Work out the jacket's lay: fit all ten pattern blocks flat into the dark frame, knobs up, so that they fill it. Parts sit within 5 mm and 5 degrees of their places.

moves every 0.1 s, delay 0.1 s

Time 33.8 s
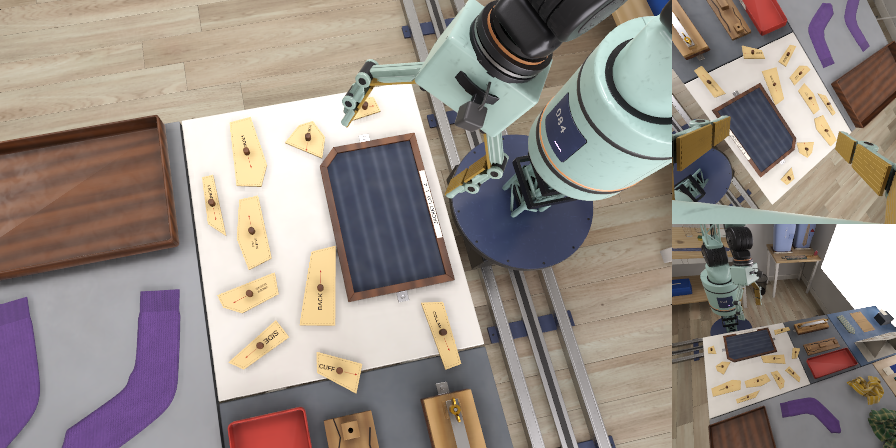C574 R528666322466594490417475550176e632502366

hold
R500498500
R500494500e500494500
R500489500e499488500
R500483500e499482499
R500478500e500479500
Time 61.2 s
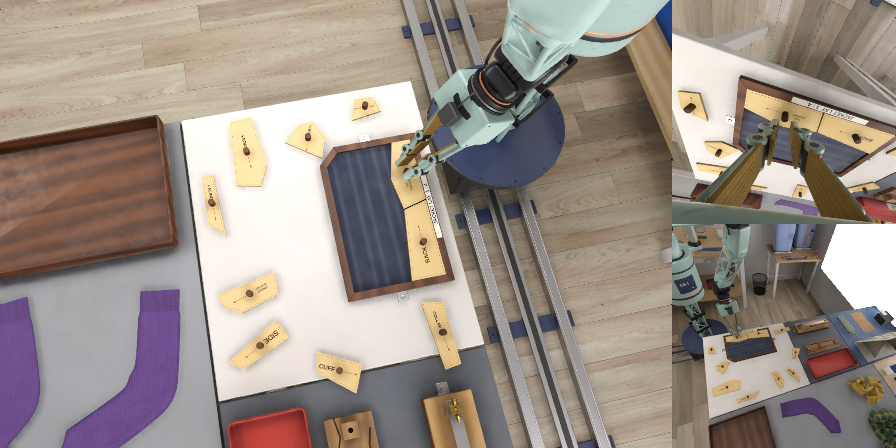C574 R546740350456588481538499408021e555559330

R486493458501507500500
R484495450501509500500
R482497446500510500500
R482498446500510501500
R482499447500509501500
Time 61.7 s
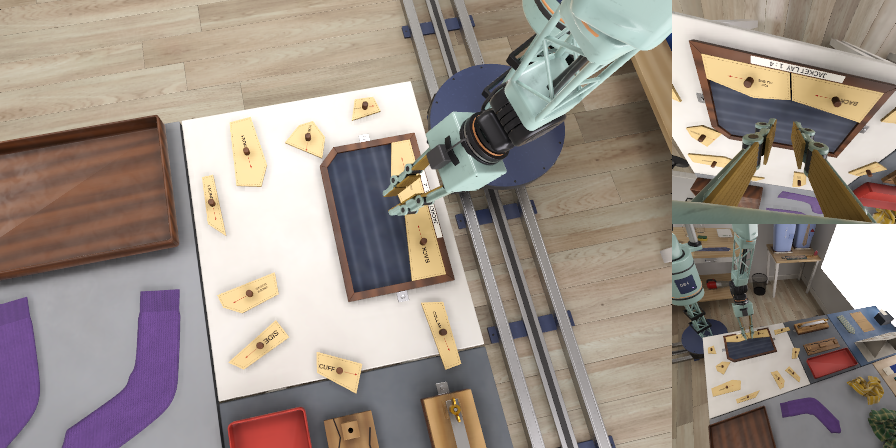C574 R537737326453588489524500403030e568546326

R483499446499508501500
R482499448499508501500
R483500449499508501500
R483500451499508501500
R484500453499508501500
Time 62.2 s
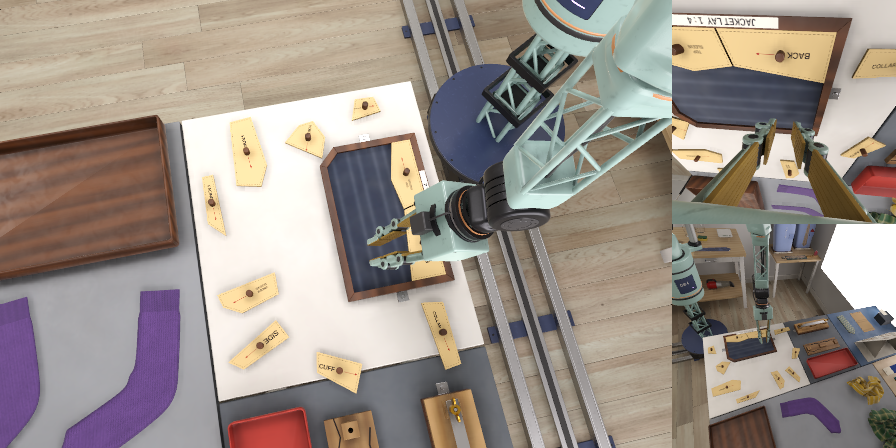C574 R527737299452588497508501400030e578546321

R483499454499508501500
R483500454499508501500
R483500453499508501500
R483500452499508502500
R482499450498508502500
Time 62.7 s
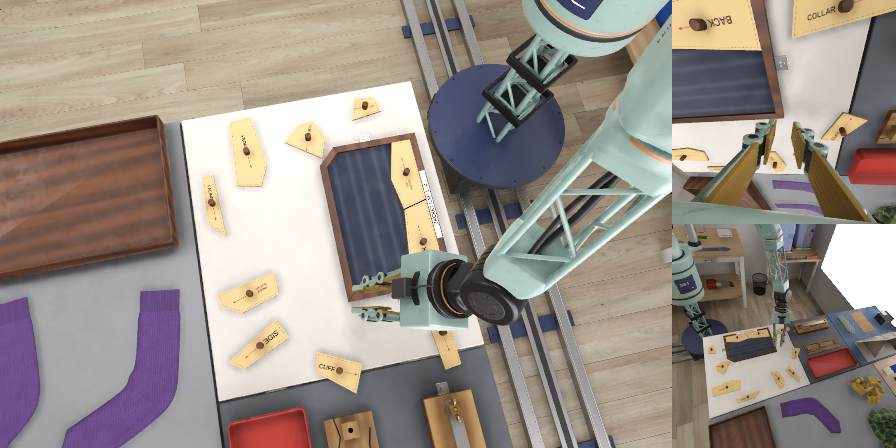C574 R518737274452588505492502400030e581554315

R481500449498508502500
R481501450498508502500
R483504456499507502500
R486507465499505502500
R490512477498503502500
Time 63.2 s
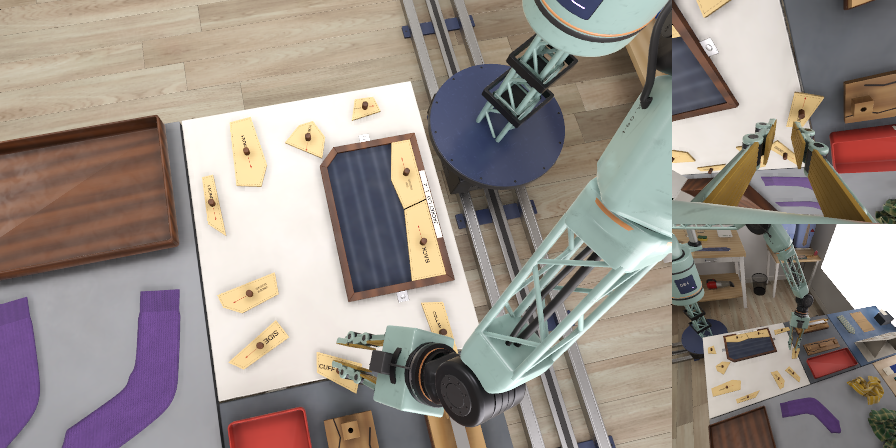C574 R510737249453587513477502403030e582572308

R493516487
R496519494498500502500
R497519498
R499517501
R499511501
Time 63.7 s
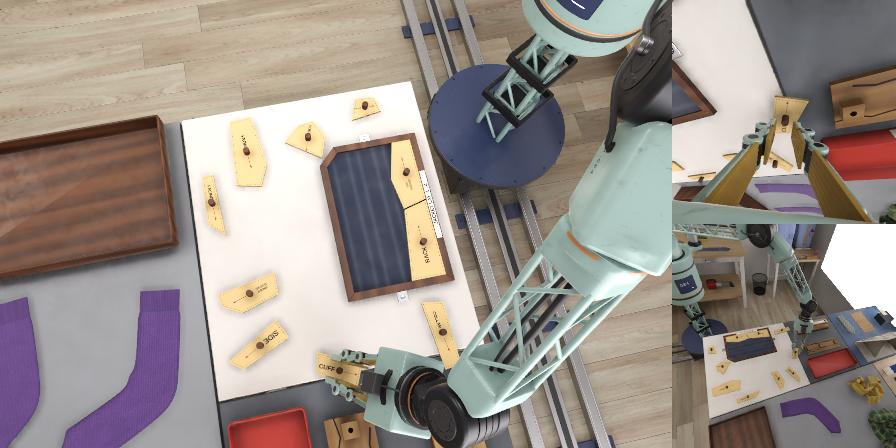C574 R507746243453587514474501403030e582585305

R500506501499500501500
hold
hold
hold
R500500500500500500470
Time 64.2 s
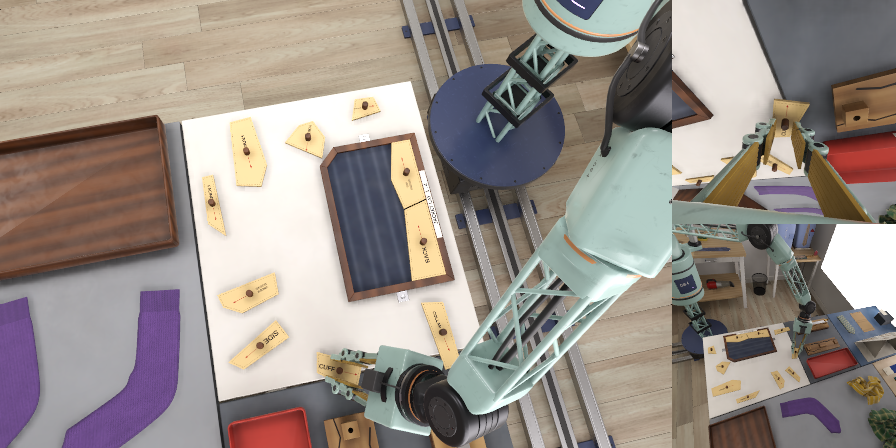C574 R507748244452587513474500403030e582587305

hold
hold
hold
hold
hold
R499496500
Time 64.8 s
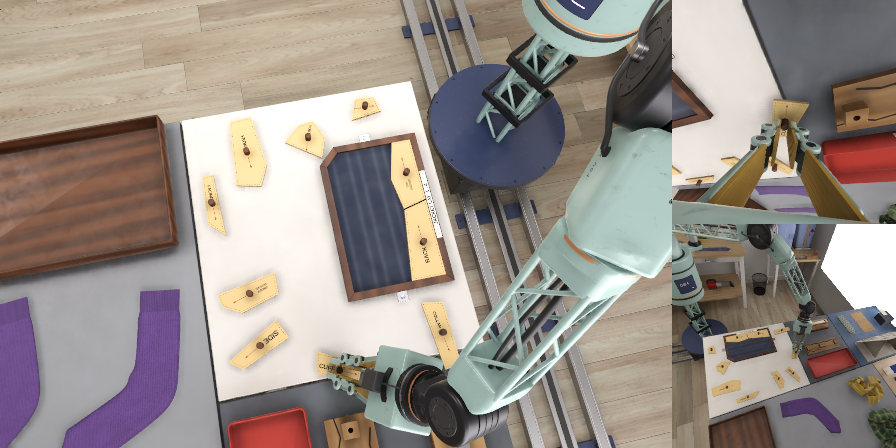C574 R507748244452587513474500403012e582587305

R499484500
R501475504500498500500
R503475512500494499500
R504481522501490500500
R504488531501486500500
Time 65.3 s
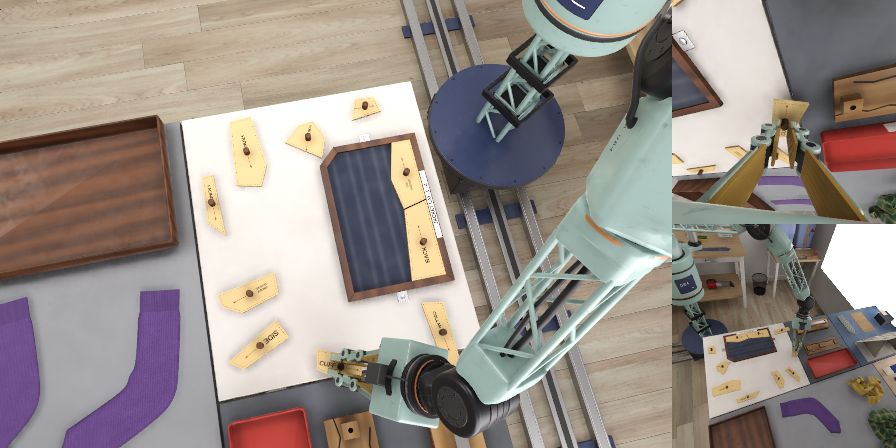C574 R508739247450586509480499402012e582577306

R506493535501483499500
R506498534501484499500
R505500532502486499500
R505500529502487499500
R504500527501488499500
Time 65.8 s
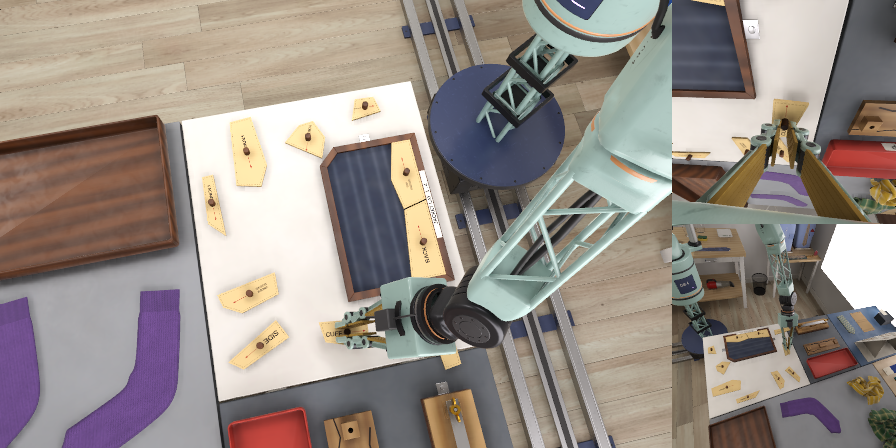C574 R511737263449586494510499400012e579559314

R504500526501488499500
R504501525501488499500
R504500524501488500500
R504500525501488500500
R504501526501488499500
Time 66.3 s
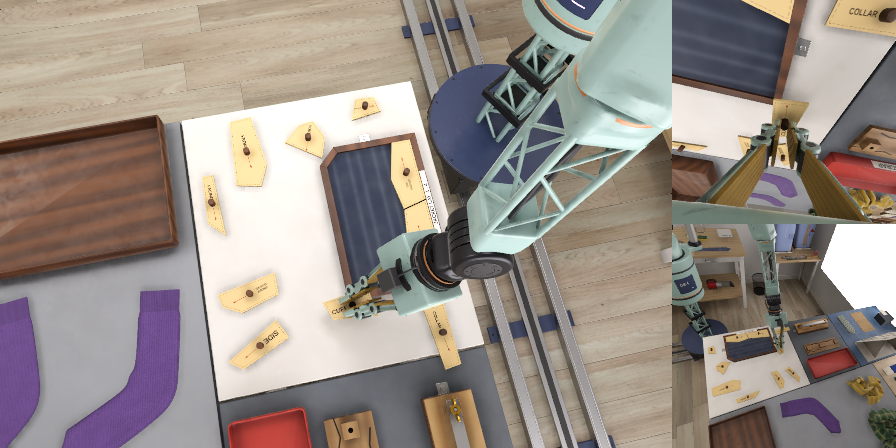C574 R514736276452586484532500405012e573551320

R505501526501488499500
R505500527500487499500
R505500529500485499500
R505501532500484499500
R506501534500483499500
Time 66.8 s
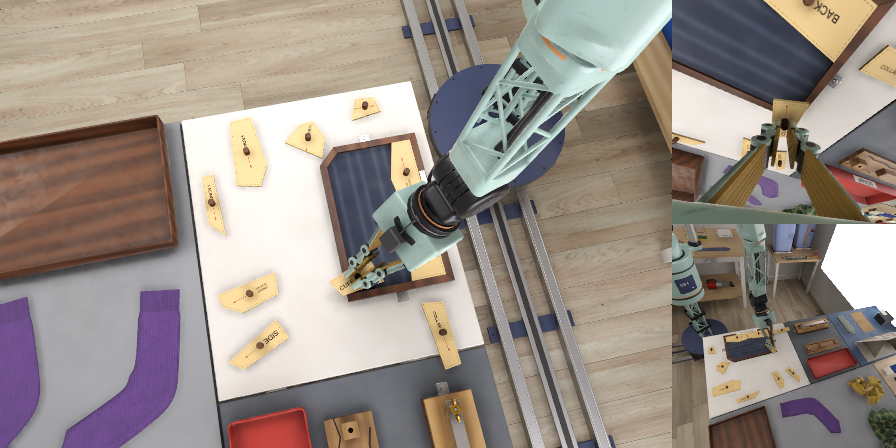C574 R517736291457586473554500416012e565547328

R506501536500482499500
R506500538500481499500
R506501538500480499500
R506501538500480499500
R506500538500481499500
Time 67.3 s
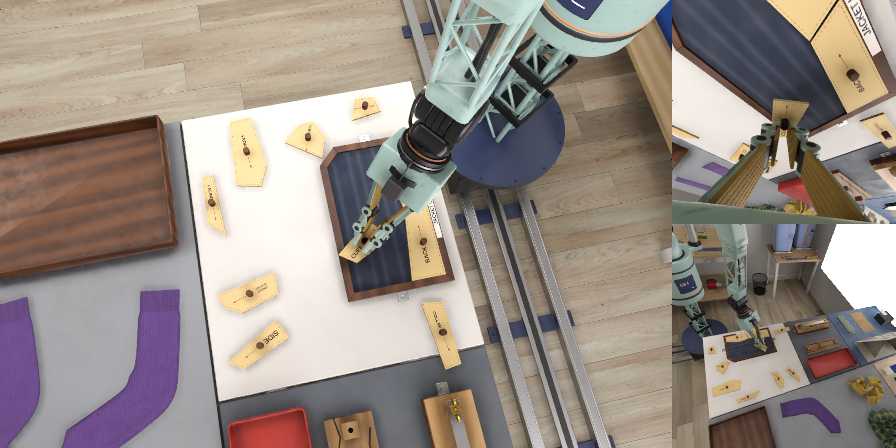C574 R521737310468586460579501439012e549546342

R506500538500481498500
R506500538500480498500
R505501538500480499500
R505501538500480499500
R505501537500481499500
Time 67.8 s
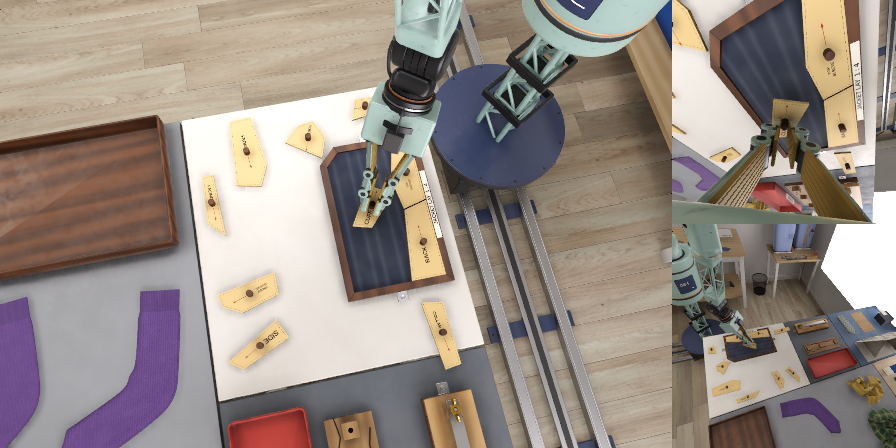C574 R525736330484586452595501469012e531546361

R505501538500481499500
R506500538500480499500
R505500538500480499500
R504503534500482499500
R503507529501486499500
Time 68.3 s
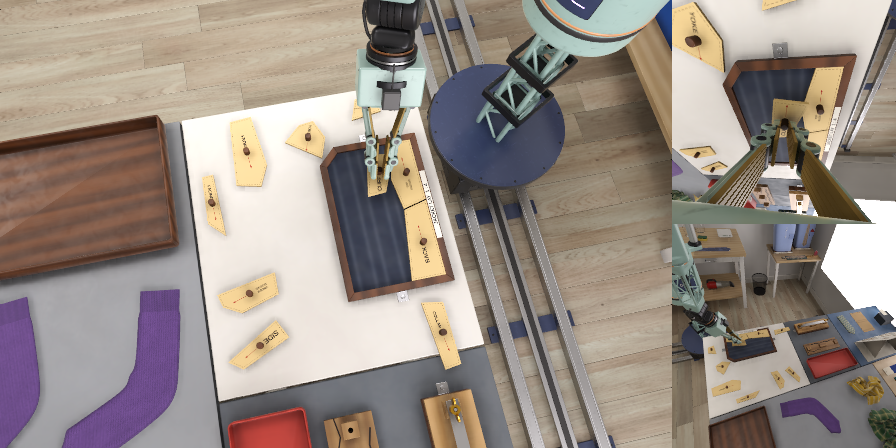C574 R530737351503586449600500506012e515546388

R502513519501490499500
R501517511501494500500
R499514505501497501500
R499506502
hold
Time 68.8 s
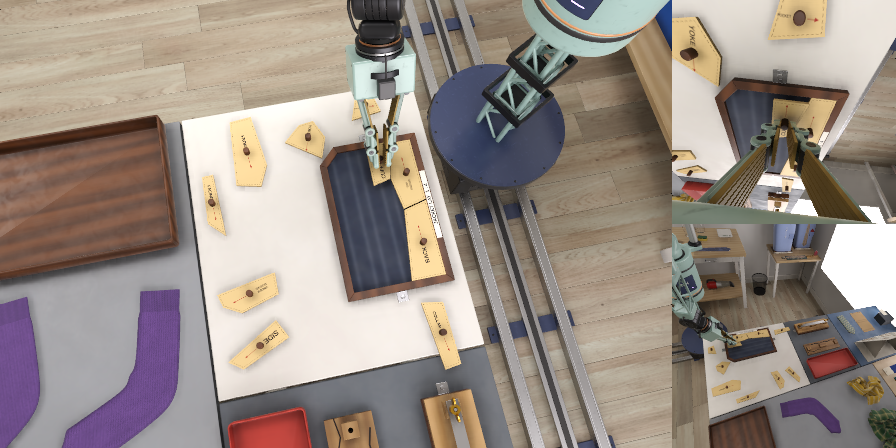C574 R530743357508586450599500517012e510552393

R500500500500500500500
hold
hold
hold
R500503500
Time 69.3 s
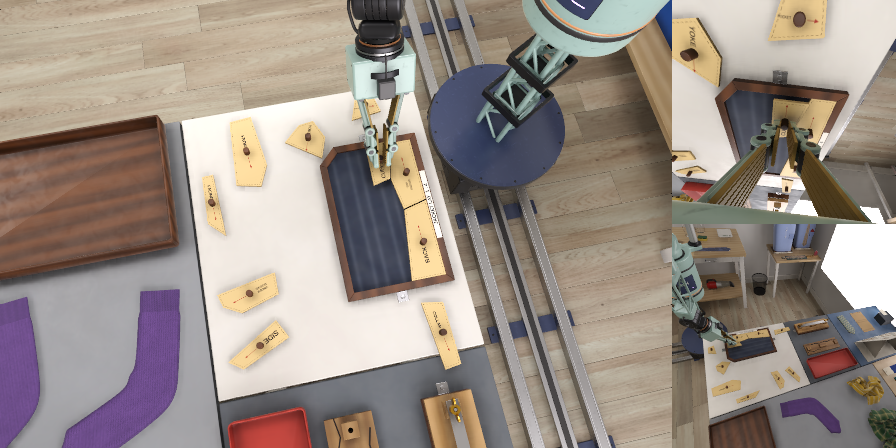C574 R530743357508586450599500517012e510552393

R500506500
R500508500500501500500
R500507500
R501505502
R503503504
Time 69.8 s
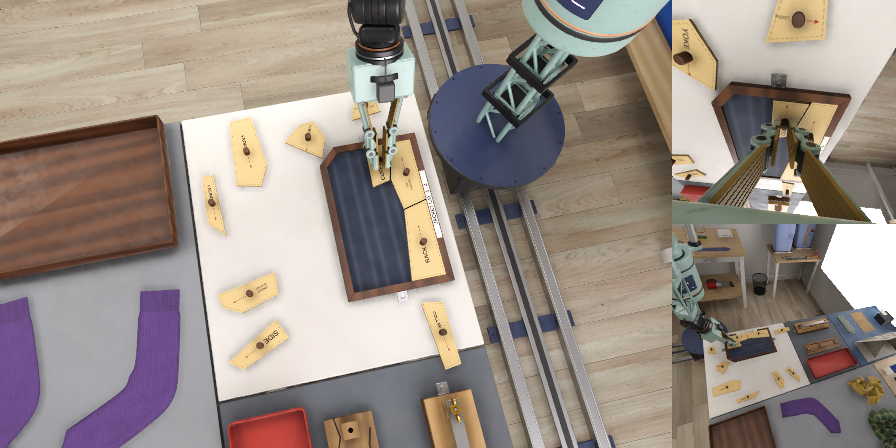C574 R531746357508586450599500516012e509555393

R503502503
R502502502
hold
hold
R500500500500500500500
hold
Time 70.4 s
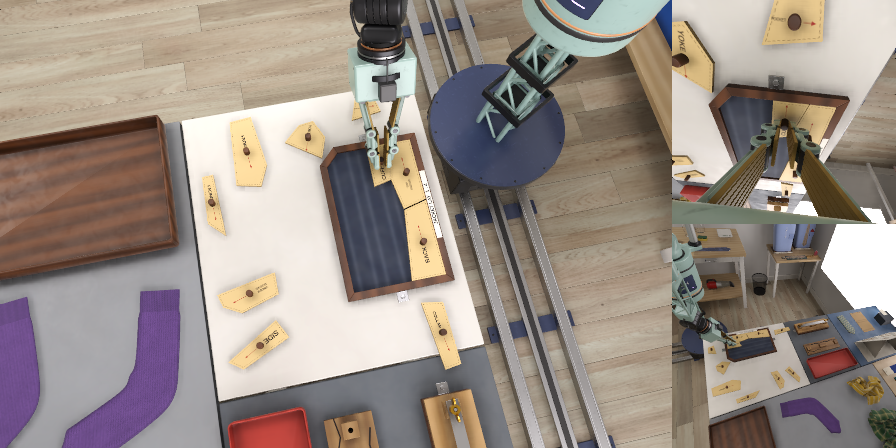C574 R531746357508586450599500516012e508557393

hold
hold
R500500500500500500510
R500500500500500500508
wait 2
R500499500
R500490501501500500500
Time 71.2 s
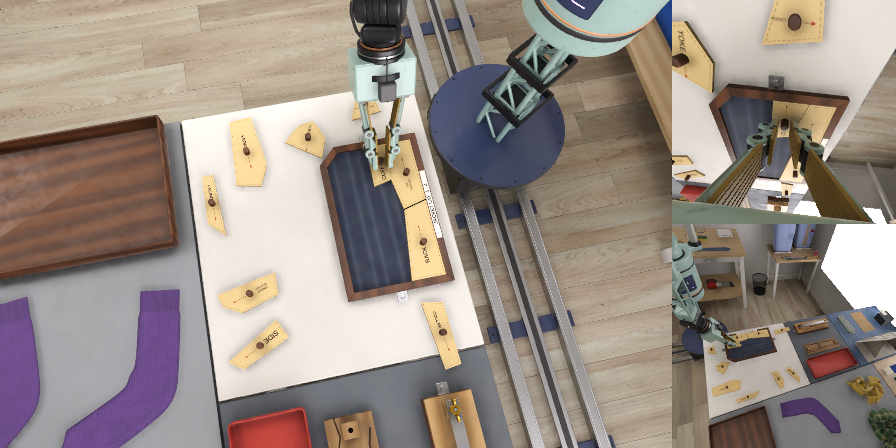C574 R531746357508586450599500516021e508557393

R500478501501500500509
R493476493
R483482481500501500500
R472491469500501499500
R466495462500501499500
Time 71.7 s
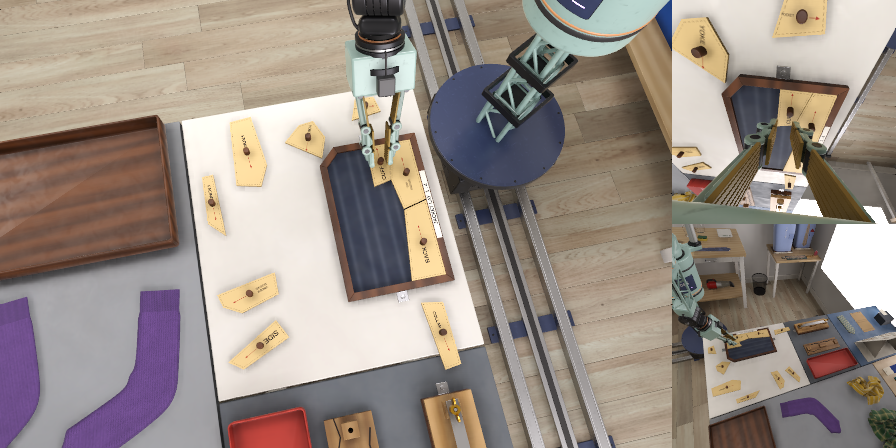C574 R527738353507587450599500515030e514546391

R461497458499502500500
R461499457499503501500
R461499458499503501500
R461500458499503501500
R461500458499503502500
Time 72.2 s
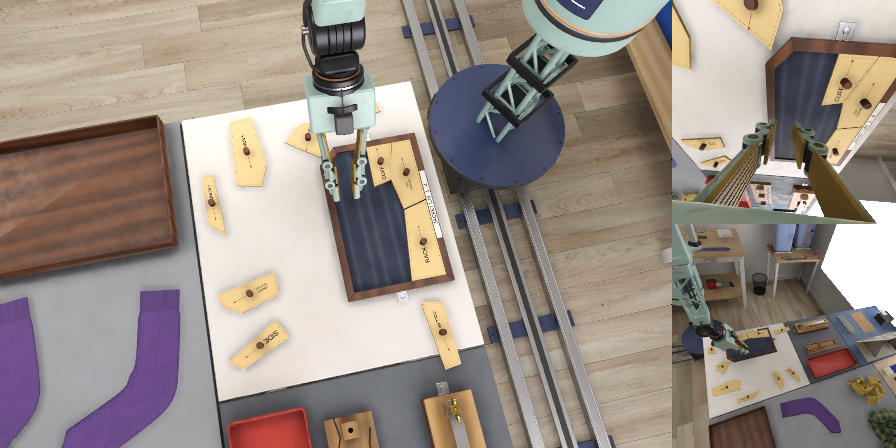C574 R508737334507587450599498512030e517547383

R462499457499503502500
R462499457498503502500
R460500457498503502500
R461500457498503502500
R461500457498504501500
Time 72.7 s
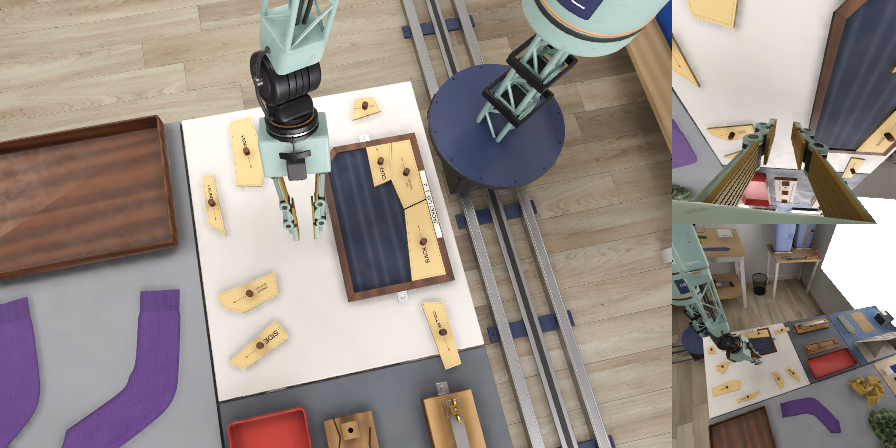C574 R488737312506586450600498509030e519553375

R461499457
R461500457498503502500
R465502460498503502500
R470505466498503502500
R478509475
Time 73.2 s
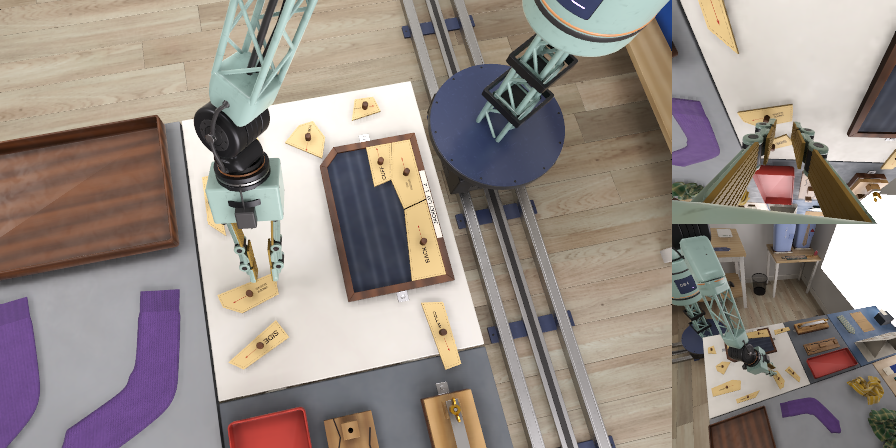C574 R468737291504587450600498505030e518565368

R486513484498502502500
R492516490
R496519495
R499518498
R500515500
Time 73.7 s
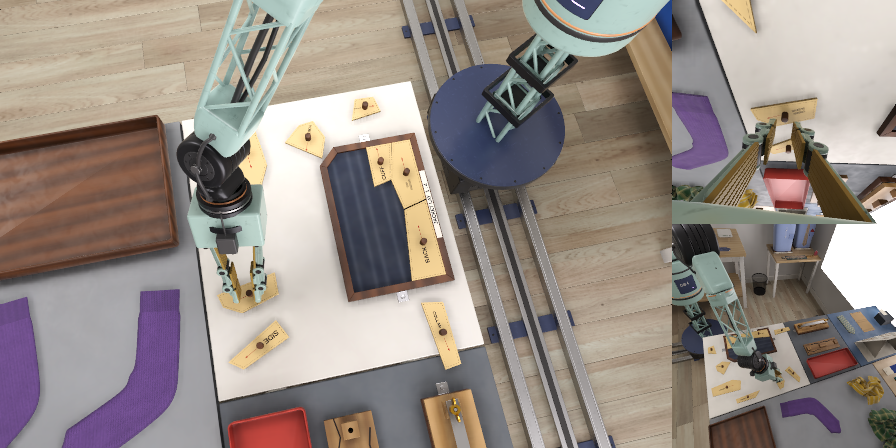C574 R460744283503586449600499503030e517576364

R500508500
R500503500
hold
hold
R500500500500500500470
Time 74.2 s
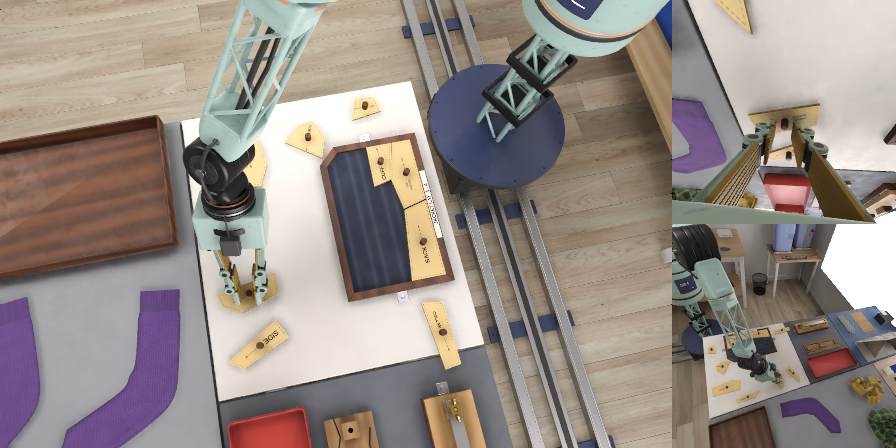C574 R460748283502586448600500502030e516579364

R500500500
hold
hold
hold
hold
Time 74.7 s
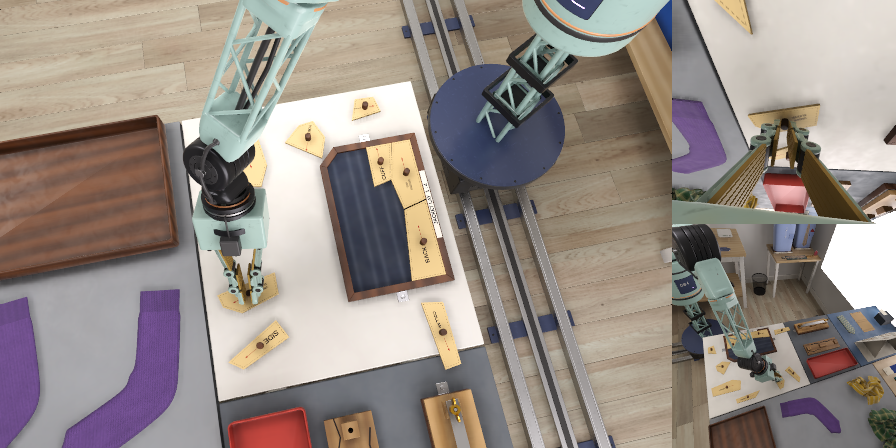C574 R460748283502586448600500502013e516579364

R500499500
R500490500
R500479501
R503474505500504500500
R508478510500508500500
R512486514500512500500
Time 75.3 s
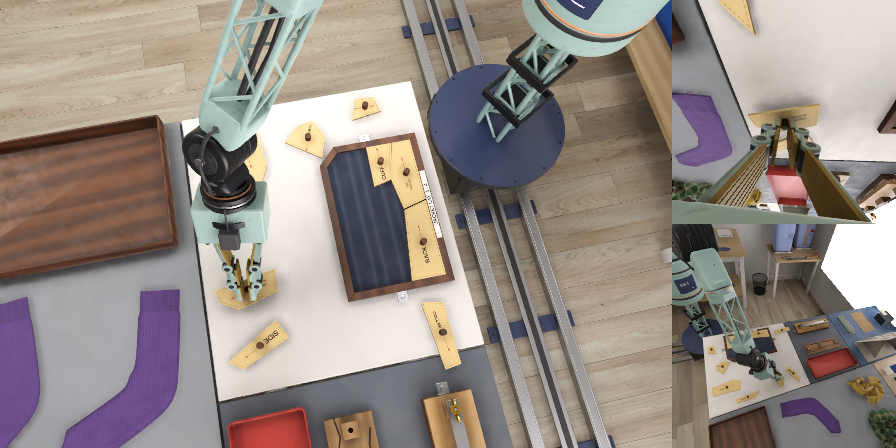C574 R461740284499585448600500498013e518572365

R514492518501514499500
R515497519501515499500
R514499517501514499500
R514500517501513499500
R513500515501512499500
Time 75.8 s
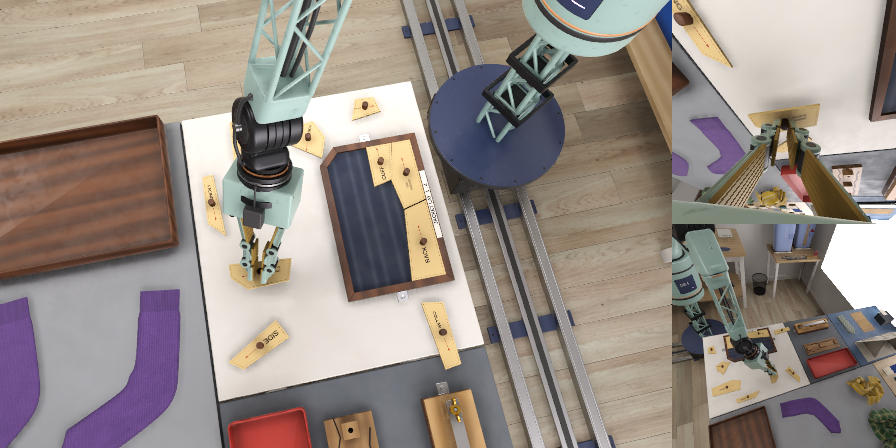C574 R468737293486585449596500473013e522559365

R513500515501512499500
R513501516501513500500
R512501516501513500500
R513500517501514500500
R513500517501514499500
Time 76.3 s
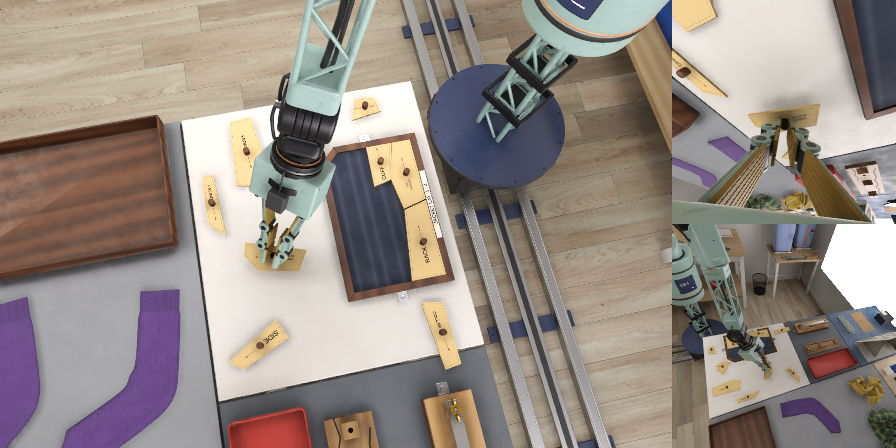C574 R474737301475585454587500451013e526553363

R515501518501515500500
R516501520501517500500
R517500523501519500500
R517500523502519500500
R517500523502519500500
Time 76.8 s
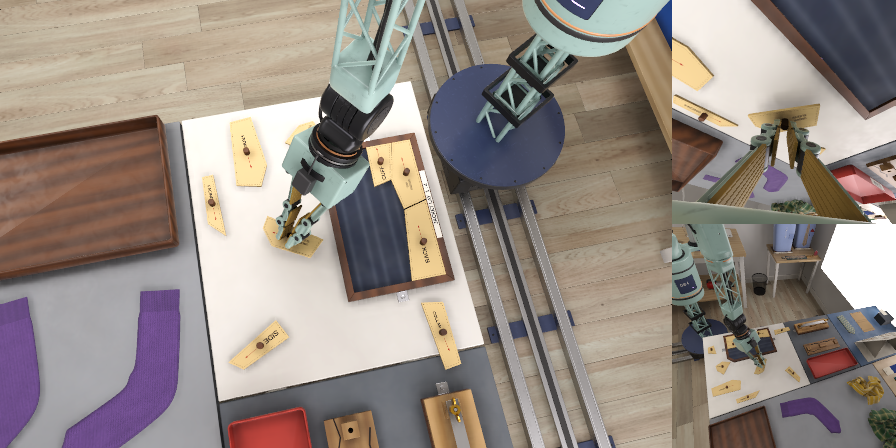C574 R483737312463585463569499428013e532549358

R517500523502520500500
R517501523501520500500
R517501522501519500500
R517501522502520500500
R518500522502520500500
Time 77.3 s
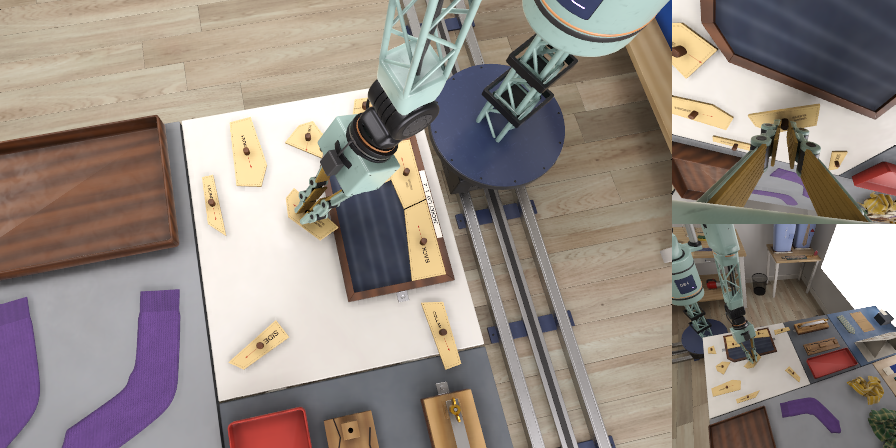C574 R492737324453585477541498409013e539547351

R517500522502520500500
R517500523501520500500
R517501523501520500500
R518501522502520501500
R517500522502520501500
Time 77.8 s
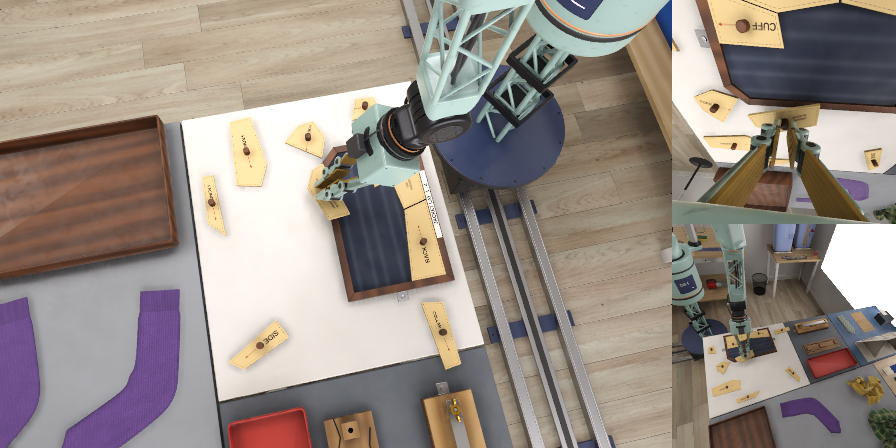C574 R502737336449586495507499400013e547546344

R517500521501520500500
R515503519501517500500
R512507516501514500500
R508512510501510500500
R505516506500507500500
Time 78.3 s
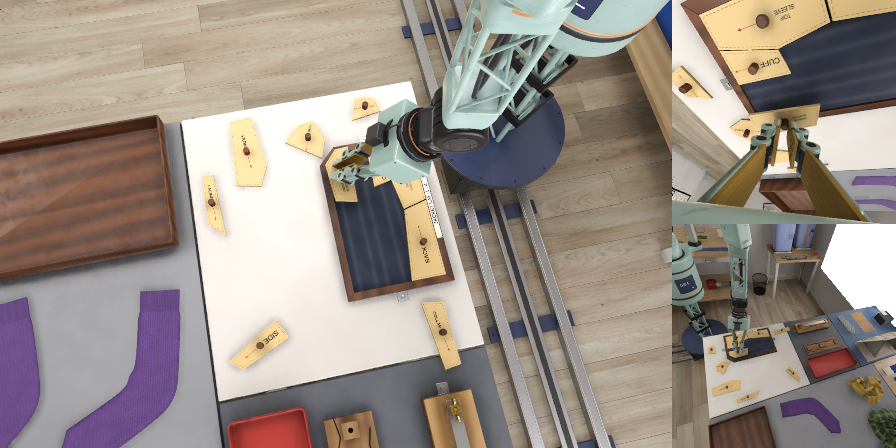C574 R510738346449586511478499403013e552547338

R502513502
R500506500500501500500
hold
hold
hold
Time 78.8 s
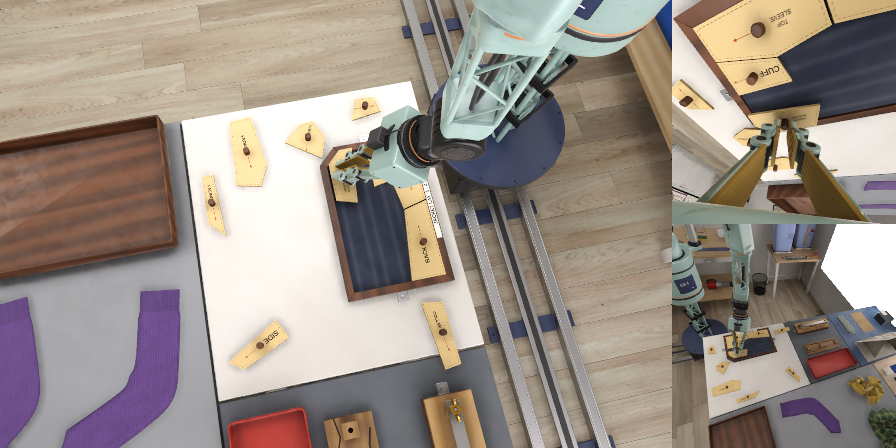C574 R511742347450586514473500404013e552552335

hold
R500503500
R500506499
R500508499
R500507500
R498505501
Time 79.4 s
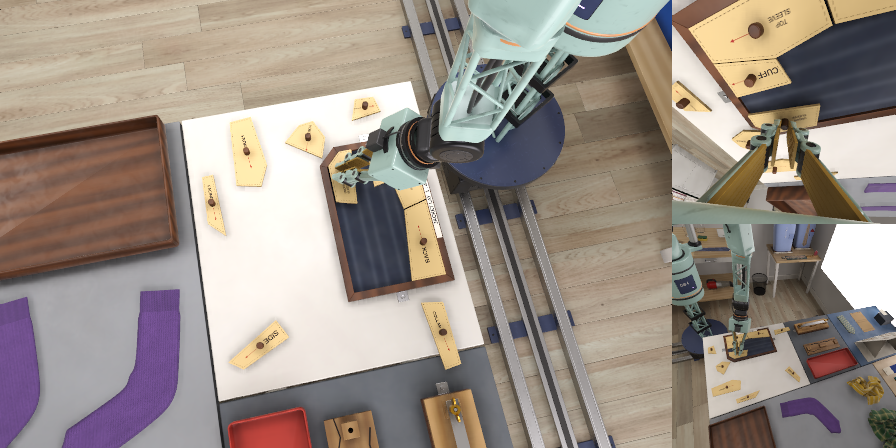C574 R511745347450586514473500404013e552554334

R497503501
R498502501
R499502501
hold
hold
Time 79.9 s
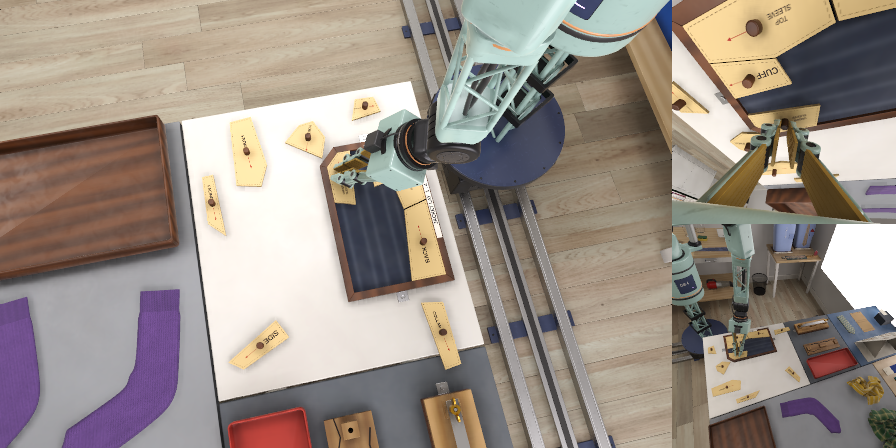C574 R510746347450586513473500404013e551556335

hold
R500500500500500500510
R500500501500500500508
hold
hold
R500493500
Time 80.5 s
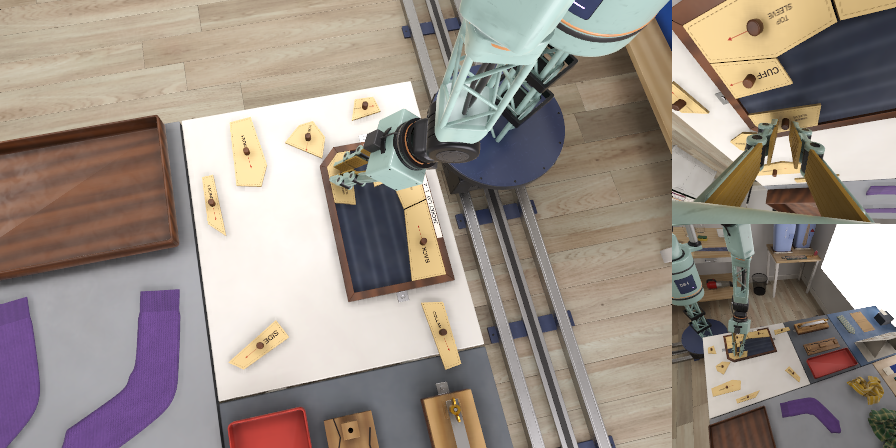C574 R510746348450586513473500404021e550556335

R500481500500499500500
R493475498500501500509
R481480495500504500500
R466489492501508500500
R456494490501511500500
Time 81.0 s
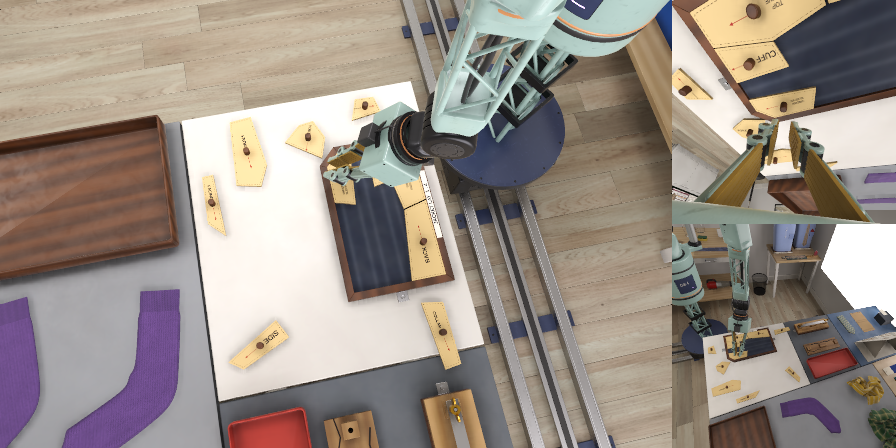C574 R504738347451586515470500404024e551548338

R450496488500513500500
R448499487500513500500
R448500488500513501500
R448500488500513502500
R448500488500513502500
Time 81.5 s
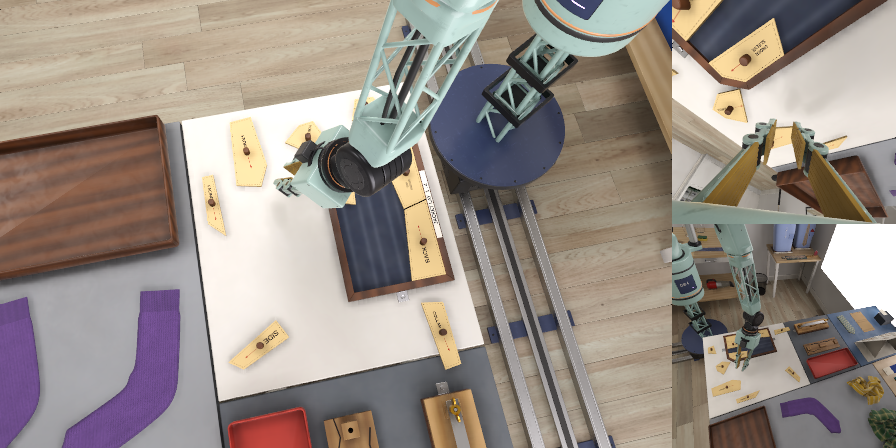C574 R478737341457586527448501414030e543551344

R448500488500512502500
R448499489499512502500
R448500489499512503500
R450501490500511503500
R457504491500509503500
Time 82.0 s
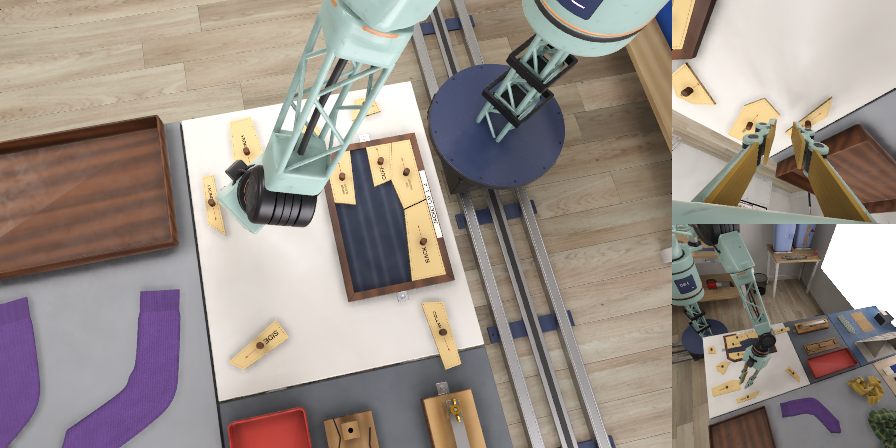C574 R451737335465586537429502429030e533565348

R467508493500507503500
R477512496500505503500
R486516498
R493519500500500503500
R497519500
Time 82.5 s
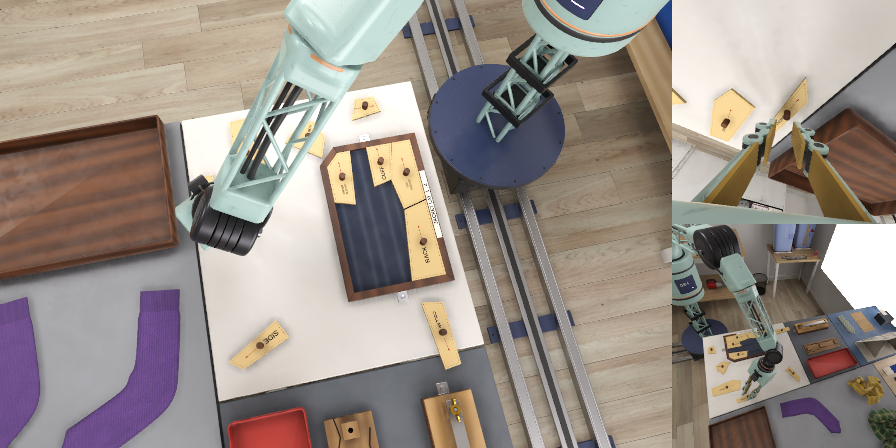C574 R438742333469586542422502438030e526582349

R499516500
R500510500
R501504500
hold
hold
